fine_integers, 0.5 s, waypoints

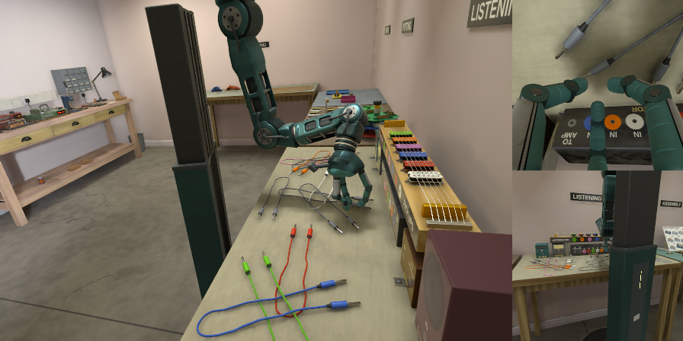R 351 -209 69, 15 -12 -98, 80 60 5, 28, tips 0 -22 152, 19 11 153, -19 11 153. Base. Camera 121 -963 505, -4 92 -38, 100 0 -10
35076,-20854,6886,13229,26334,-627,2818,0,-2240,15226,1937,1118,15271,-1939,1120,15272,0,0,0

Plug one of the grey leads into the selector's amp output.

35241,-19292,1243,15543,26452,-315,2851,0,-2234,15228,1973,1150,15192,-1972,1150,15192,-1,0,1
